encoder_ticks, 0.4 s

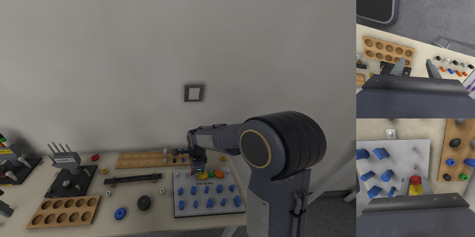R joints -40 34 -31 105 -3 49 103, 434 -117 58, 0 0 -100, 100 3 0, 30. L joints 55 4 8 94 -15 68 -34, 286 534 151, 0 0 -100, -15 99 0, 57. Torso joints 410. Base. Camera 59 -7 658, 79 -8 -60, -9 -100 0
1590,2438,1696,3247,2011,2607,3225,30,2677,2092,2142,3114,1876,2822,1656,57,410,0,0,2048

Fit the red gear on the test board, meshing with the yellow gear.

1598,2450,1699,3254,2015,2586,3221,1,2677,2092,2142,3114,1876,2822,1656,57,410,0,0,2048
